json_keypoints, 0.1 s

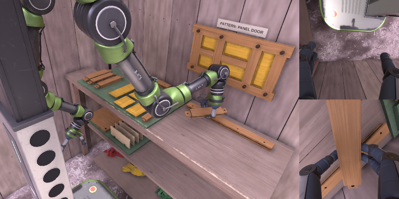R 615 -323 941, 21 31 -93, 52 77 37, 37, tips 0 -27 145, 12 27 147, -12 27 147. L 109 220 619, -17 0 -98, -98 0 17, 126, tips 0 75 145, 12 -74 147, -12 -74 147. Base. Camera -246 -707 1574, 62 57 -54, 70 -71 5
{"right": {"points": [589.3, -360.1, 1052.4, 599.8, -345.1, 930.5, 629.3, -301.4, 951.6], "thumb": [0.0, -26.8, 145.4], "index": [11.5, 26.9, 146.6], "middle": [-11.5, 27.3, 146.6]}, "left": {"points": [130.4, 219.8, 737.0, 37.5, 220.0, 631.6, 181.4, 220.0, 606.1], "thumb": [0.0, 75.2, 145.4], "index": [11.5, -74.1, 146.5], "middle": [-11.5, -74.1, 146.5]}, "base": [0.0, 0.0, 0.000]}

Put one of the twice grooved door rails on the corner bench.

{"right": {"points": [583.8, -384.8, 1060.8, 580.4, -395.4, 939.5, 594.4, -355.9, 942.9], "thumb": [0.0, -15.1, 142.4], "index": [11.5, 16.2, 143.8], "middle": [-11.5, 18.3, 143.6]}, "left": {"points": [130.6, 220.1, 736.8, 37.7, 220.4, 631.5, 181.6, 220.3, 605.9]}, "base": [0.1, 0.0, 0.000]}
